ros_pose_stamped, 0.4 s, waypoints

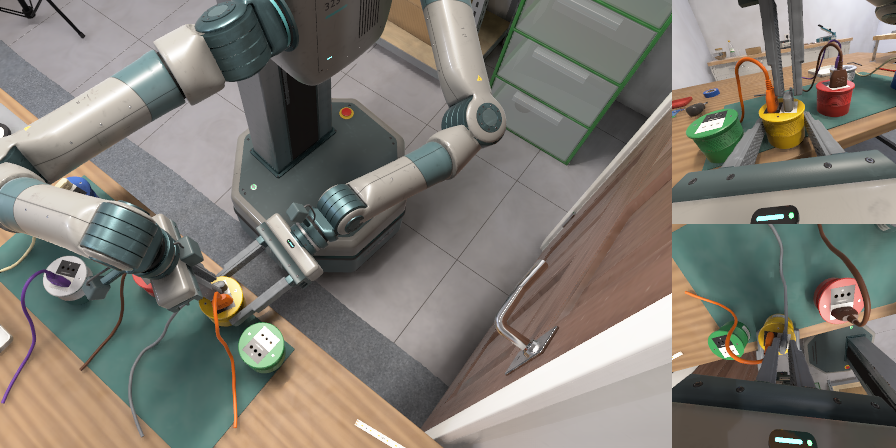R 334 -537 873, 8 21 -97, -94 33 0, 17. L 351 -530 813, -13 -96 -24, -99 14 0, 69. Camera 689 -588 1719, -31 30 -90, 69 72 0
right_pose: {position: {x: 0.3340, y: -0.5367, z: 0.8733}, orientation: {x: -0.574, y: 0.811, z: 0.064, w: 0.093}}
right_gripper: {position: 0.0166}
left_pose: {position: {x: 0.3507, y: -0.5301, z: 0.8134}, orientation: {x: 0.518, y: -0.593, z: 0.404, w: 0.466}}
left_gripper: {position: 0.0691}

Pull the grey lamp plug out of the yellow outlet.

right_pose: {position: {x: 0.3370, y: -0.5281, z: 0.8652}, orientation: {x: -0.575, y: 0.811, z: 0.062, w: 0.091}}
right_gripper: {position: 0.0167}
left_pose: {position: {x: 0.3504, y: -0.5302, z: 0.8135}, orientation: {x: 0.518, y: -0.597, z: 0.401, w: 0.464}}
left_gripper: {position: 0.0591}
